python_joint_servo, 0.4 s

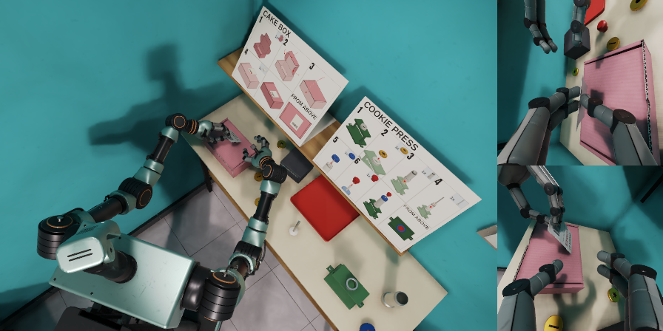R joints 25 5 88 43 -68 24, 687 -136 1006, 63 57 -53, 77 -53 35, 50, tips 0 -34 146, 12 33 147, -12 33 147. L joints 43 -8 58 43 -74 -42, 703 -14 993, 33 -75 -57, -56 33 -76, 0, tips 0 7 144, 12 -6 146, -12 -6 146. Torso joints 764. Base. Camera 45 -314 2238, 40 12 -91, 32 -95 2
right.servo_j([0.440, 0.086, 1.531, 0.750, -1.189, 0.411])
right.gripper.move(0.050)
right.move_thumb(0.000, -0.034, 0.146)
right.move_index(0.012, 0.033, 0.147)
right.move_middle(-0.012, 0.033, 0.147)
left.servo_j([0.742, -0.145, 1.006, 0.750, -1.284, -0.740])
left.gripper.move(0.000)
left.move_thumb(0.000, 0.007, 0.144)
left.move_index(0.012, -0.006, 0.146)
left.move_middle(-0.012, -0.006, 0.146)
torso.move(0.764)
base.move(0.000, 0.000, 0.000)

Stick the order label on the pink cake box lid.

right.servo_j([0.441, 0.082, 1.525, 0.737, -1.181, 0.409])
left.servo_j([0.783, -0.170, 0.911, 0.753, -1.250, -0.777])
left.move_thumb(0.000, 0.001, 0.142)
left.move_index(0.012, -0.001, 0.144)
left.move_middle(-0.012, -0.001, 0.144)
